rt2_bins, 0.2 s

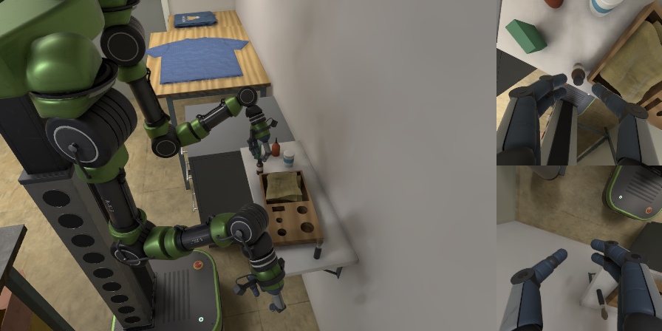R 379 -389 122, 0 0 -100, -43 90 0, 35, tips 0 -27 145, 12 25 147, -12 25 147. L 476 187 101, 0 -1 -100, 44 -90 1, 37, tips 0 28 145, 12 -26 146, -12 -26 146. Base. Camera 290 -752 904, 11 74 -67, 99 -17 -2

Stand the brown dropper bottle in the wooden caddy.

0 128 128 128 128 128 128 184 128 128 128 128 128 128 128 128 128 128 130 123 128 128 128 179 128 128 128 128 128 128 128 128 128 128 128 128
